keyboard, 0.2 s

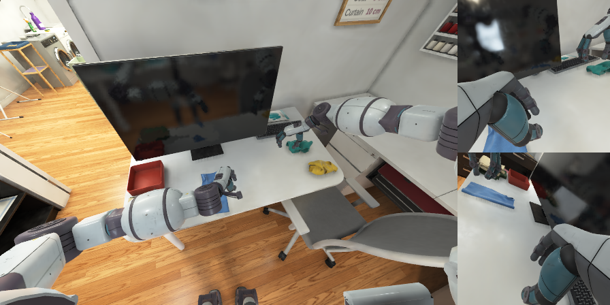R 348 644 640, 0 100 -1, -97 0 24, 57, tips 21 19 153, 30 96 155, 6 97 155. L 22 651 388, 37 90 22, 11 19 -98, 20, tips 21 -38 153, 30 -78 155, 6 -78 154. Base. Head -5 48. Camera 1073, 0 74 67, 100 0 0

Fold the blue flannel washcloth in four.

L> a19 f11 s13 k3 e1 j6
